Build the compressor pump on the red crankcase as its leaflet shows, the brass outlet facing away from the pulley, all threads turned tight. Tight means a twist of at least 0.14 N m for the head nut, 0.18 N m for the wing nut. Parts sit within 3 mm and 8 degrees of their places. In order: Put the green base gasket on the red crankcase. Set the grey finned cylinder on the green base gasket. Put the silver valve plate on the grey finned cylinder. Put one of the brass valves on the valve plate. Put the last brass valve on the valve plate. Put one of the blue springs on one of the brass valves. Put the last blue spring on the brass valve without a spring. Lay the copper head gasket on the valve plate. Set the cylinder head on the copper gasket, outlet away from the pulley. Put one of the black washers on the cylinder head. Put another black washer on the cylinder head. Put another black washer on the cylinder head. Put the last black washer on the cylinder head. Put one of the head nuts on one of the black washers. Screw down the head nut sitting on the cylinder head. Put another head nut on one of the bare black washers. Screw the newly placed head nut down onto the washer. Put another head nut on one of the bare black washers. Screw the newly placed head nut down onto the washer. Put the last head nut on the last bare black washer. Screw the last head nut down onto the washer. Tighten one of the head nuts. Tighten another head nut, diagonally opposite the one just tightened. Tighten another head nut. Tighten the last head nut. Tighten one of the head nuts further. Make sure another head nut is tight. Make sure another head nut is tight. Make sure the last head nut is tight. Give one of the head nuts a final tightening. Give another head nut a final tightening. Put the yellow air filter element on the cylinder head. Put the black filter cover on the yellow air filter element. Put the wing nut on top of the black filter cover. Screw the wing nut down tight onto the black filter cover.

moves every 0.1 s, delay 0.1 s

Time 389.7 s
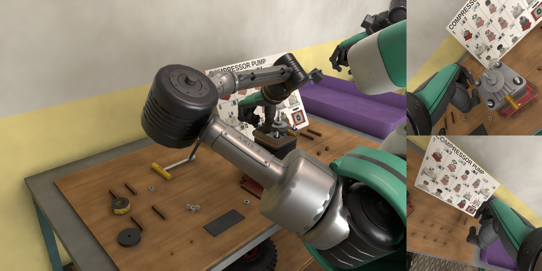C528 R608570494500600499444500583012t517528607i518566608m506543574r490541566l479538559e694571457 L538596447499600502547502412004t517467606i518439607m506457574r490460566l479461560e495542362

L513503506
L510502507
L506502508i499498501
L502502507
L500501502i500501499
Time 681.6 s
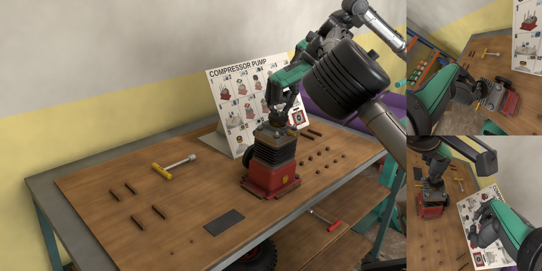C528 R578570490500600500400500507006t517532606i518562608m506544574r490540566l479539559e673572490 L552582450500600500600500503007t515469624i515437625m506457575r490460566l479461559e556535370

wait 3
L501500501500506500500
L501500501500512500500
L501501501500515500500
L502501501500515500500
L502501501500515500500e486497483
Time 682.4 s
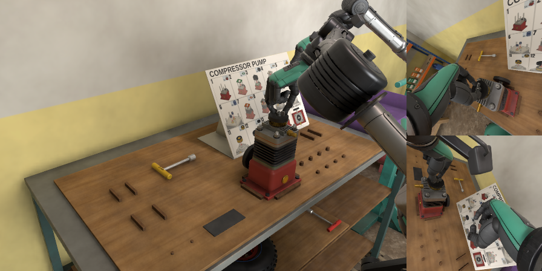C528 R578570490500600500400500507006t517532606i518562608m506544574r490540566l479539559e673572490 L552582450500600500599500488007t515469625i515437625m506457575r490460566l479461559e552535366

L501500501500514500500
L501500501500514500500
L501501500500515500500
L501501500500515500500
L501501501500515500500t497499499
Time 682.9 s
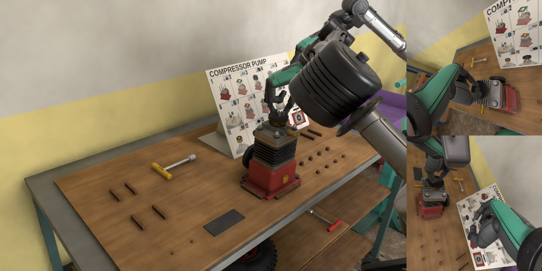C528 R578570490500600499400500507006t517532606i518562608m506544574r490540566l479539559e673572490 L552582450500600500593500462008t517470625i515437625m506457575r490460566l479461559e547535361

L501501501500514500500
L501501501500514500500i500501500
L501501501500515500500t496499500
L501501501500515500500t498496499i501504499m500500499
L501501501500515500500t499490497i501509497m500500497r500500498l500500498e487504483
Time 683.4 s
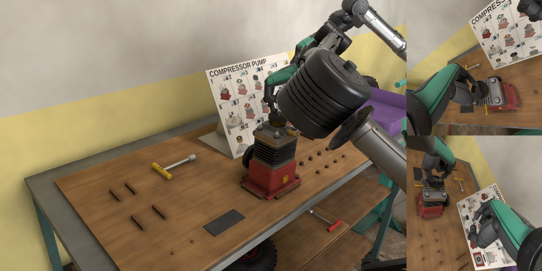C528 R578570490500600499400500507006t517532606i518562608m506544574r490540566l479539559e673572490 L552582451500600500580500440008t516470624i515437625m506457575r490460566l479461559e542537356

L501501500500515500500t500486496i502513496r500500497l501500497
L501500501500515501500t500488497i502511497m500500497
L501500501500515500500t499490497m500500497r500500497l501499497
L501501501500515500500t498496499i501504499m500500497r500500497
L501501501500515500500t497496499m500500497r500500497l500500498
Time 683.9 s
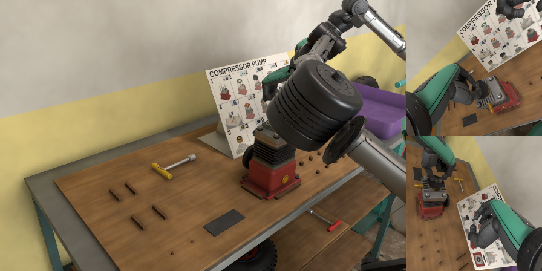C528 R578570489500600500400500507006t517532606i518562608m506544574r490540566l479539559e673572490 L552582450500600500562500422001t519465623i516441624m506456570r490460562l479460555e538540352

L501501502499514500500t496497499i500503499m500500497r500500497l500500498
L502501501499514500500t496498500i500502500m500500497r500499498l500499499
L502501501500515500500t496499500i500501500m500500499r499499500
L502501501500516500500t496500500i500499500m500500501r499499501l500500501
L501502501500515500500t496501500m500500503r500500502l500501502
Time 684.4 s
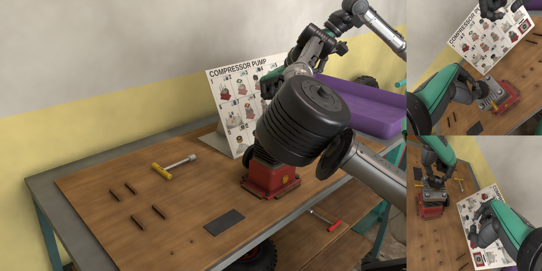C528 R578570490500600500400500507006t517532606i518562608m506544574r490540566l479539559e673572490 L552582450500600500540500408003t519466624i516440625m506456567r490459559l479459553e534544349

L502502501500515500500m500500503r500500503l500501503e491510490
L502501502500515500500t495501500m500500503
L502501502500515500500r500500502l501500502
L502502501500515499500t495502500i500499500m500500502
L502502501500515500500r500500501
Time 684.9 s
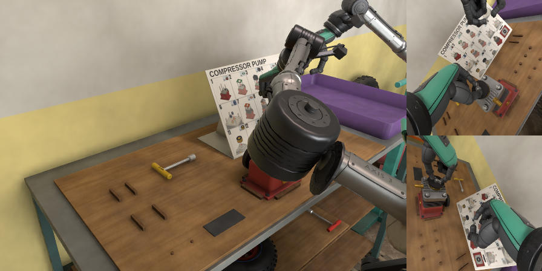C528 R578570489500600500400500507006t517532606i518562608m506544574r490540566l479539559e673572490 L551582451499600500516500401004t520467624i515439625m507456571r490459563l479460557e532548348

L502502501499511500500r500500501l500500501
L502502501499508500500t494501500i500501500
L503501501500506500500t494498500i500503500
L503501501500505500500t495497499i501505499m500500498r500500498l500500498
L503502501500505500500t495498499i501504499m500500497r500500497
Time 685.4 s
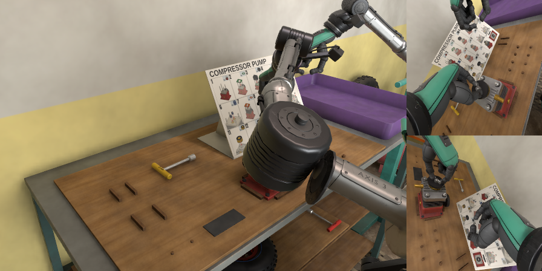C528 R578570490500600500400500507006t517532606i518562608m506544574r490540566l479539559e673572490 L551582451499600500500500400004t521466624i515438625m507456572r490459564l479460558e531551348

L503502501500506500500t494499499i500502499
L503501501500506500500t494500500r500500499
L503501501499505500500t494501501i500501500m500500501r500500501
L503501501499505500500t494499500i500503499
L503502501500506500500m499500500
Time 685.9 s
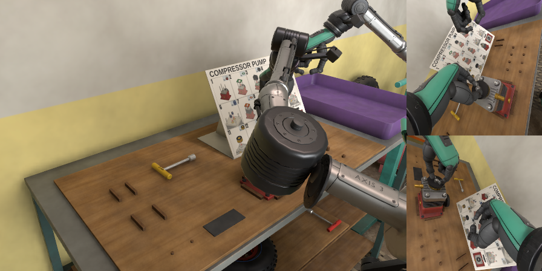C528 R577570489500600500400500507006t517532606i518562608m506544574r490540566l479539559e673572490 L551582451500600500492500400004t521466624i515438625m507456570r490459562l478460556e530553349

L503502501500506500500t494500500i500502500
L503502501500506500500i500501500e497503496
L503502501499509500500t494501500m500500501l501500501
L503502501499513500500i500501500r500500501
L503502501499515500500m500500502
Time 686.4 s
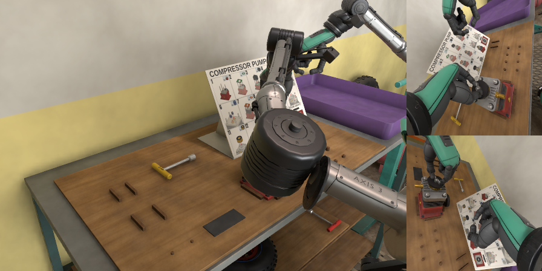C528 R578570489500600500400500507006t517532606i518562608m506544574r490540566l479539559e673572490 L551582451500600500480500402004t521466624i515438625m506456570r490459562l479460556e530555350

L503502501500515500500t494502500i500501500r500500501l500500501
L503502500500512500500
L503502500500508500500m500500501r500500501l500500501
L504502500499506500500
L504502500499506500500m500500501
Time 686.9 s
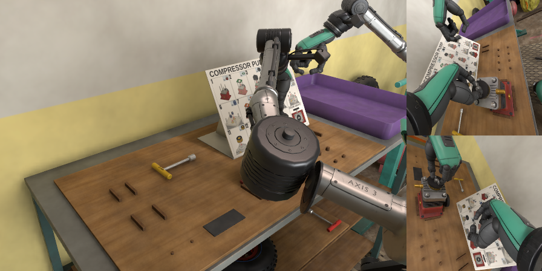C528 R577570490500600500400500507006t517532606i518562608m506544574r490540566l479539559e673572490 L551582451500600501462501407004t522467624i515438626m506456572r490459564l479460558e530558352

L502500500500500500500
hold
L502501500
hold
hold
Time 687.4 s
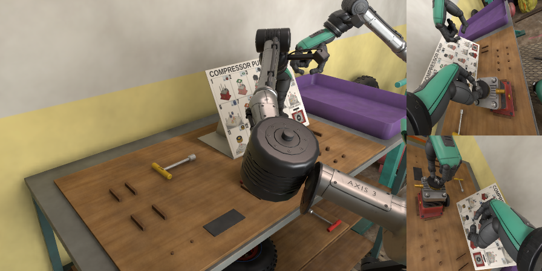C528 R578570490500600500400500507006t517532606i518562608m506544574r490540566l479539559e673572490 L551582451500600501462501408004t522467624i515438626m506456572r490459564l479460558e530558352

L502501500500498500500
L502501500500495500500
L503501500500491500500l500500501
L503502500499487500500
L503502500499483500500
